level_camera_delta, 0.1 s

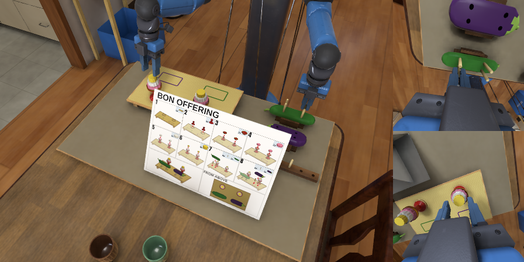R -189 674 789, -10 98 -14, -82 0 58, 43. L 375 771 686, 1 100 2, -90 1 43, 7. Base. Camera 1595, -3 80 60, 100 3 0

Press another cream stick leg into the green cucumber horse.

R500500500500500500500 L501502501498500501493
